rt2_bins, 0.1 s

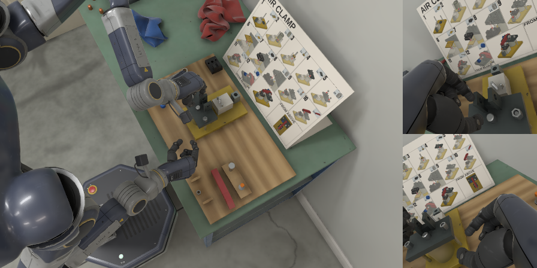R 373 -89 139, 50 73 -47, 82 -57 0, 10, tips 15 29 124, 15 64 125, 6 43 74, -10 40 66, -21 39 59. L 464 10 171, 16 0 -99, -94 -31 -15, 11, tips 15 -29 125, 16 -65 125, 6 -43 74, -10 -40 66, -22 -40 59. Base. Camera 267 -411 1049, 16 33 -93, 88 -48 -2

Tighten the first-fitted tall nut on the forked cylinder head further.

0 128 128 128 128 128 128 229 128 128 128 128 128 128 128 128 128 128 128 128 128 128 128 128 132 128 121 126 154 227 128 128 128 128 128 128 128 128 128 128 128 128 128 128 128 128 128 128
